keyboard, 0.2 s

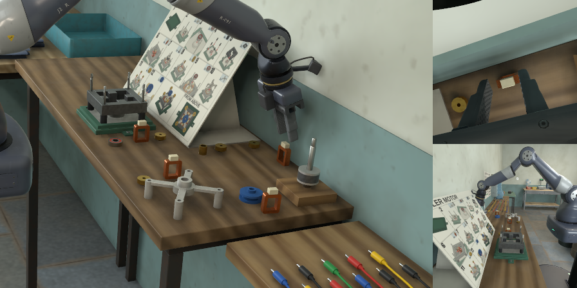R 213 546 1478, 31 94 15, 44 1 -90, 36. Camera 1442, 4 37 93, 99 -10 0

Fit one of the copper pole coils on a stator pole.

> d1 f12 w1
